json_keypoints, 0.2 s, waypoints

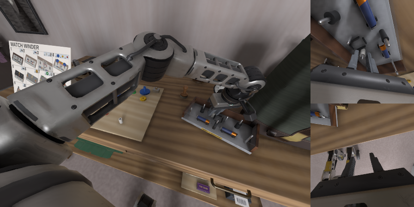R 329 -291 946, 0 0 -100, 16 -99 0, 44. L 544 -37 817, 26 17 -95, -56 83 0, 23. Base. Head 27 41. Camera 115 38 1172, 67 34 -66, 45 -89 0
{"right": {"points": [329.3, -290.5, 1066.1, 323.9, -259.2, 946.1, 334.0, -321.9, 946.1]}, "left": {"points": [513.0, -57.4, 931.6, 531.5, -19.2, 817.4, 555.8, -54.9, 817.5]}, "base": [0.0, 0.0, 0.000], "head": [0.471, 0.715]}

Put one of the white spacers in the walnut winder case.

{"right": {"points": [329.4, -290.8, 1066.1, 323.9, -259.2, 946.1, 334.1, -322.4, 946.0]}, "left": {"points": [513.2, -57.5, 946.7, 530.1, -17.1, 832.4, 557.2, -57.0, 832.5]}, "head": [0.469, 0.715]}
